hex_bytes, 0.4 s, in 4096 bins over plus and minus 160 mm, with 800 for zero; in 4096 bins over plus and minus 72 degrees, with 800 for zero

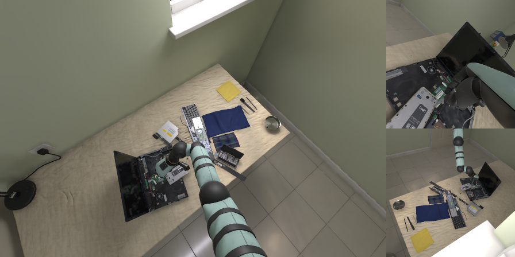R -154 895 96, -7 100 2, -78 -5 -62, 0, tips 16 39 124, 21 53 126, 5 53 125, -12 43 55, -28 40 51. Base. Camera 1777, 0 93 38, 100 0 0

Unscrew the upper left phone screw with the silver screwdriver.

7EA7F27F77E58118ADFFF800800800800800800800800800800800800800800800800800800
